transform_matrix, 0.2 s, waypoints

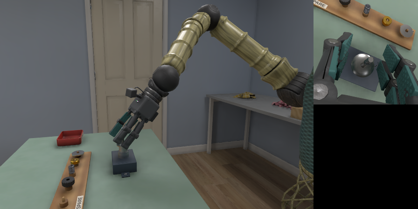R 873 -131 98, 65 7 -75, 12 -99 1, 53. Camera 931 462 313, -28 -94 -19, -96 28 0
matrix: 0.749 0.119 0.652 0.873 0.096 -0.993 0.071 -0.131 0.656 0.009 -0.755 0.098; gripper: 0.053

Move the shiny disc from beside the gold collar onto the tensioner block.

matrix: 0.748 0.119 0.653 0.873 0.095 -0.993 0.072 -0.131 0.656 0.008 -0.754 0.101
